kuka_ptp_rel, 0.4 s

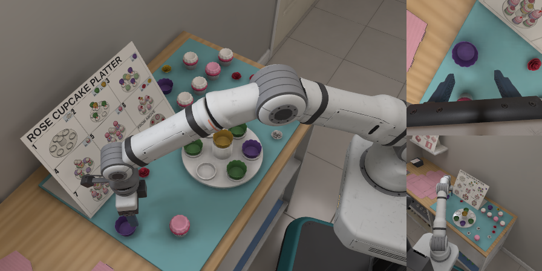R joints -27 57 64 -1 60 3, 674 308 95, -2 -2 -100, 41 -91 1, 73. Torso joints 580. Camera 325 736 1096, 20 -56 -80, -95 -32 -1

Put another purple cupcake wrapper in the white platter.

PTP_REL {A1 -0.96, A2 4.64, A3 -8.33, A4 0.23, A5 3.39, A6 0.83}
